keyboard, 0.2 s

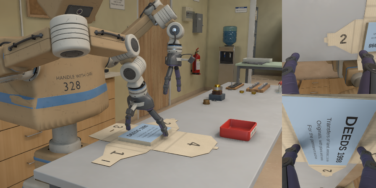R 16 315 1007, 17 93 33, -89 0 47, 126, tips 0 -72 146, 0 71 147. L 128 213 1221, -4 100 -8, -46 -9 -88, 126, tips 0 75 146, 0 -74 147. Base. Camera 338, 0 19 98, 100 0 0

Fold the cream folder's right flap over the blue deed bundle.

R> r17
